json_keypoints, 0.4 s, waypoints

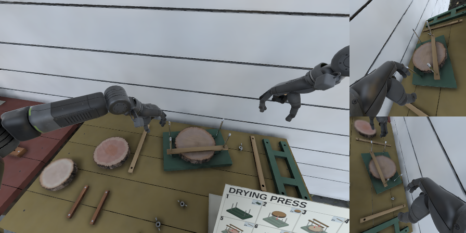R 399 -371 337, -17 -11 -98, 80 56 -21, 66, tips 15 6 124, 24 87 125, 6 87 125, -10 40 66, -21 39 60. L 458 69 207, 1 0 -100, -56 83 0, 52, tips 15 -13 124, 24 -80 125, 7 -81 125, -10 -40 66, -21 -39 59. Base. Camera 71 -4 684, 68 -2 -73, -4 -100 0
{"right": {"points": [419.4, -357.6, 454.6, 364.3, -395.4, 346.0, 433.5, -347.2, 328.3], "thumb": [15.2, 6.0, 124.3], "index": [23.7, 86.9, 125.0], "middle": [6.2, 87.4, 124.8], "ring": [-9.9, 39.9, 66.2], "little": [-21.4, 39.1, 59.6]}, "left": {"points": [456.9, 68.7, 326.5, 437.5, 99.0, 206.5, 477.8, 39.0, 206.5], "thumb": [15.4, -13.5, 124.4], "index": [23.7, -80.4, 125.4], "middle": [6.7, -81.1, 125.0], "ring": [-9.6, -40.1, 65.5], "little": [-21.5, -39.1, 59.3]}, "base": [0.0, 0.0, 0.000]}

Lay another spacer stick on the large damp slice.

{"right": {"points": [419.8, -357.3, 454.3, 364.7, -395.2, 345.8, 433.9, -347.0, 328.0], "thumb": [15.3, 6.6, 124.3], "middle": [6.1, 87.6, 124.9], "ring": [-9.9, 40.0, 66.9], "little": [-21.1, 39.1, 59.0]}, "left": {"points": [474.6, 135.4, 237.4, 471.5, 171.3, 117.4, 479.5, 99.7, 117.4], "thumb": [15.4, -13.2, 124.4], "index": [23.6, -80.6, 125.5], "ring": [-9.7, -40.2, 64.8], "little": [-21.4, -39.2, 59.3]}, "base": [0.0, -0.2, 0.000]}
